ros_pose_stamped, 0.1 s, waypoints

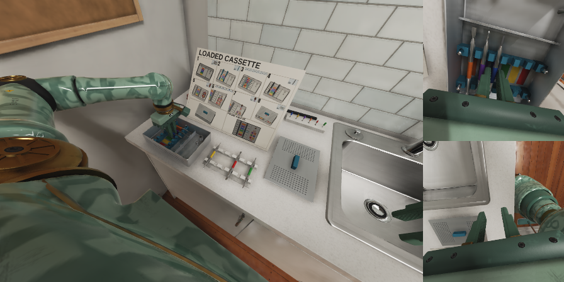R 363 -230 169, 0 0 -100, -99 -17 0, 30. L 382 413 25, 0 0 -100, -100 -3 0, 12. Base. Head 34 50. Camera 128 43 465, 53 36 -77, 55 -83 0
right_pose: {position: {x: 0.3635, y: -0.2302, z: 0.1691}, orientation: {x: -0.764, y: 0.645, z: -0.002, w: 0.000}}
right_gripper: {position: 0.0298}
left_pose: {position: {x: 0.3823, y: 0.4131, z: 0.0253}, orientation: {x: -0.716, y: 0.698, z: 0.001, w: 0.000}}
left_gripper: {position: 0.0124}
base: {forward: 0.0000, left: 0.0000, turn_left: 0.000}
head: {pan: 0.587, tilt: 0.874}

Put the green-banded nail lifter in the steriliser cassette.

right_pose: {position: {x: 0.3644, y: -0.2301, z: 0.1699}, orientation: {x: -0.767, y: 0.642, z: 0.000, w: 0.000}}
left_pose: {position: {x: 0.3823, y: 0.4131, z: 0.0403}, orientation: {x: -0.712, y: 0.703, z: 0.005, w: 0.002}}
base: {forward: -0.0006, left: 0.0004, turn_left: 0.000}
